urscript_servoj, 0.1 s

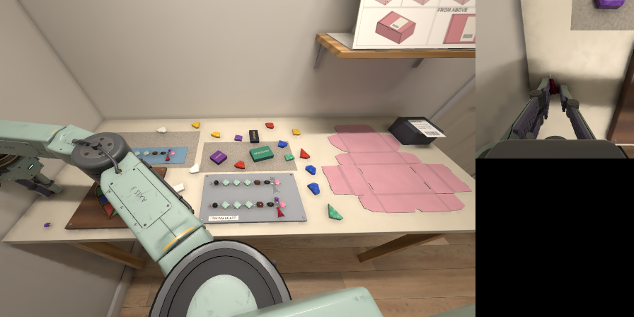R joints -30 96 -90 44 -86 94 -95, 647 548 800, 1 0 -100, -18 -98 0, 17. Torso joints 563. Base. Head -11 49. Camera 233 -15 1290, 65 -13 -75, -20 -98 0
servoj([-0.5277, 1.6729, -1.5737, 0.7761, -1.5028, 1.6387, -1.6582])
rq_move(218)
set_torso([0.563])
set_base([0.000, 0.000, 0.0000])
set_head([-0.1975, 0.8466])

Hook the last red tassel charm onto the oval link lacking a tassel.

rq_move(227)
set_base([0.000, 0.000, 0.0003])
